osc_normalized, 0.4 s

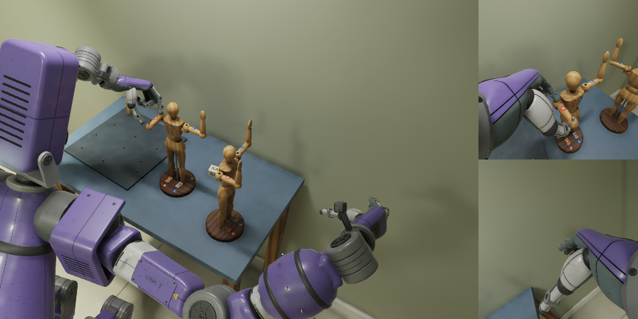R 310 -695 359, 67 47 -57, 57 -82 0, 96, tips 15 -12 123, 21 106 124, 4 106 125, -13 107 122. L 491 -109 292, -21 -46 -86, -89 46 -3, 31, tips 15 -15 124, 16 -78 125, 6 -43 75, -10 -40 66. Base. Camera -340 -616 1094, 68 19 -71, 33 -94 6

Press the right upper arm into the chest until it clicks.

[0.000, 0.000, 0.000, 0.000, 0.000, 0.000, -1.00, 0.000, 0.000, 0.000, 0.000, 0.000, 0.000, 0.000, 0.000, 0.000, 0.000, 0.000, 0.000, 0.117, 0.182, 0.084, 0.005, 0.001, 0.024, 0.47, 0.000, -0.025, 0.000, 0.008, 0.040, 0.005, 0.000, 0.000, 0.000, 0.000, 0.000, 0.000, 0.000, 0.000, 0.000]
